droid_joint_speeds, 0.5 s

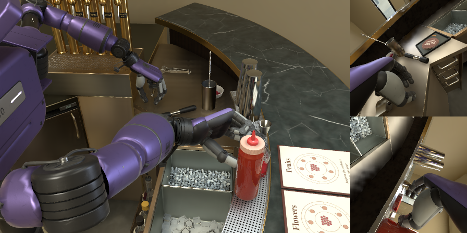R joints 108 3 -114 96 -160 62 -148, 902 126 1161, 88 -31 -35, 33 94 0, 87, tips 26 25 218, 41 139 220, 11 139 219, -17 70 115, -38 69 105. L joints 77 120 -102 119 78 -29 10, 385 832 894, -4 0 -100, -99 -9 4, 30, tips 26 -54 217, 42 -110 219, 11 -110 219, -17 -70 116, -37 -68 104. Torso joints 518. Camera 789 -719 1926, -14 80 -59, 99 15 -3

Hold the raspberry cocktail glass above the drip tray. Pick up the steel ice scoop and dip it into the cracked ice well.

[0.00, 0.00, 0.00, 0.00, 0.00, 0.00, 0.00, 0.48, 0.000, 0.000, 0.000, 0.000, 0.000, 0.000, 0.000, 0.000, 0.000, 0.000, 0.000, 0.000, 0.000, 0.000, 0.000, -0.01, 0.02, 0.01, 0.00, -0.13, 0.02, 0.03, 0.82, 0.000, 0.000, 0.000, 0.000, 0.000, 0.000, 0.000, 0.000, 0.000, 0.000, 0.000, 0.000, 0.000, 0.000, 0.000, 0.000]
